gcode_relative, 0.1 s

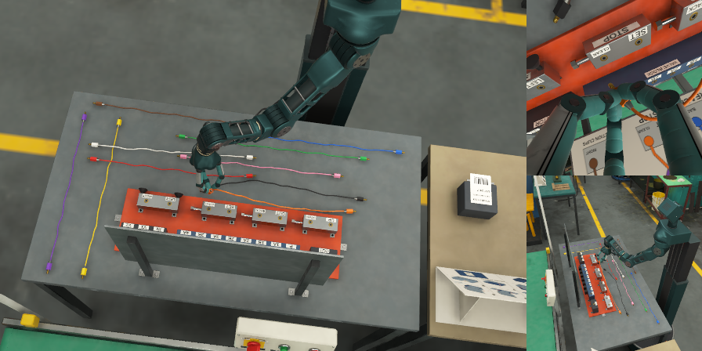R 439 -378 149, 52 15 -84, 63 60 49, 1, tips 0 1 149, 11 6 152, -12 7 152. Base. Camera 1121 -225 1927, -39 1 -92, -12 99 6

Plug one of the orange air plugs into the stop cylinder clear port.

G91 G1 X4.9 Y-0.3 Z-8.1 A3.9 B-0.1 C-1.0 S20.8
